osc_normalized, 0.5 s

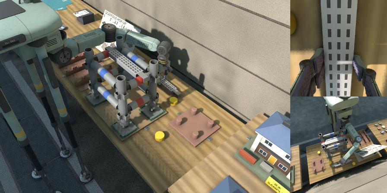R 752 -295 712, 0 0 -100, 99 -12 0, 49. Base. Camera -210 -1124 1770, 50 52 -69, 72 -69 0

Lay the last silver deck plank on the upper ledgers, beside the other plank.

[-0.037, 0.001, 0.274, 0.000, 0.000, 0.000, 0.34, 0.000, 0.000, 0.000]
